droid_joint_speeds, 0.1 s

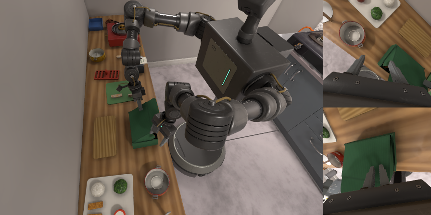R joints 101 22 -115 103 -46 11 -1, 503 -64 155, -5 38 -93, -11 -92 -37, 13. L joints 114 15 -119 127 -69 -13 37, 481 162 196, 35 8 -93, 32 -95 4, 68. Torso joints 764. Base. Camera 601 484 931, -22 -53 -82, -94 33 4

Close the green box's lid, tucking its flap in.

[0.00, -0.04, 0.01, 0.00, -0.01, -0.02, 0.03, 0.88, 0.01, -0.25, 0.14, -0.69, -0.05, 1.09, 0.62, 0.09, 0.002, 0.000, 0.000, 0.00]
